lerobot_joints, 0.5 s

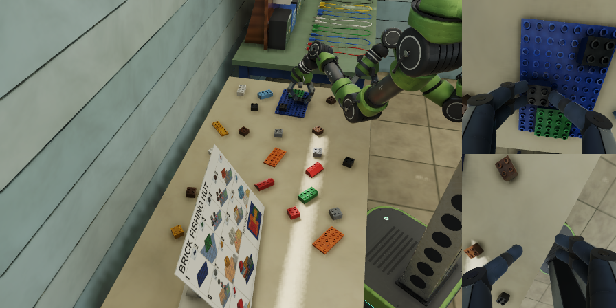R joints -12 -6 135 29 -98 144, 399 -100 864, 0 0 -100, -49 -87 0, 46, tips 0 -32 145, 12 31 147, -12 31 147. L joints -28 29 72 -31 -81 -122, 626 -8 772, -4 -3 -100, 86 51 -5, 26, tips 0 21 144, 12 -22 146, -12 -22 146. Torso joints 540. Base. Camera -234 1116 1724, 57 -47 -67, -66 -75 -4
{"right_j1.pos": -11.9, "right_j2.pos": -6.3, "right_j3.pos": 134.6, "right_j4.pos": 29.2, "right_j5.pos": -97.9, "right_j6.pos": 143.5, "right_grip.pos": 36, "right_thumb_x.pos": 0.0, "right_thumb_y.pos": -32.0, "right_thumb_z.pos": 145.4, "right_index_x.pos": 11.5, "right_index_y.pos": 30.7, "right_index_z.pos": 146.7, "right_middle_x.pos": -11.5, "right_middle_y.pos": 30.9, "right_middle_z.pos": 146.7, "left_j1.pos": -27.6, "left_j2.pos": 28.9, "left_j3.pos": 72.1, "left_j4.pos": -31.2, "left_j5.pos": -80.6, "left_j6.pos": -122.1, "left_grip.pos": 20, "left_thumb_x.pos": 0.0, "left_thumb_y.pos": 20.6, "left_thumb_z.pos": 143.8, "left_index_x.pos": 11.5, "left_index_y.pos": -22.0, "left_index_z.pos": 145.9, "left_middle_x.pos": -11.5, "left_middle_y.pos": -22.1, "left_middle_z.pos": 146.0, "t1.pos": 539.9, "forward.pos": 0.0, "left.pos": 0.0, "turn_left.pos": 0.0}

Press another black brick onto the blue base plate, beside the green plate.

{"right_j1.pos": -11.8, "right_j2.pos": -5.9, "right_j3.pos": 134.2, "right_j4.pos": 29.3, "right_j5.pos": -98.0, "right_j6.pos": 143.5, "right_grip.pos": 37, "right_thumb_x.pos": 0.0, "right_thumb_y.pos": -32.2, "right_thumb_z.pos": 145.3, "right_index_x.pos": 11.5, "right_index_y.pos": 31.0, "right_index_z.pos": 147.0, "right_middle_x.pos": -11.5, "right_middle_y.pos": 30.9, "right_middle_z.pos": 146.5, "left_j1.pos": -27.5, "left_j2.pos": 29.2, "left_j3.pos": 69.0, "left_j4.pos": -31.3, "left_j5.pos": -78.4, "left_j6.pos": -120.9, "left_grip.pos": 8, "left_thumb_x.pos": 0.0, "left_thumb_y.pos": 0.6, "left_thumb_z.pos": 135.6, "left_index_x.pos": 11.5, "left_index_y.pos": -4.7, "left_index_z.pos": 140.5, "left_middle_x.pos": -11.5, "left_middle_y.pos": -4.8, "left_middle_z.pos": 140.6, "t1.pos": 539.3, "forward.pos": -0.1, "left.pos": 0.0, "turn_left.pos": 0.0}
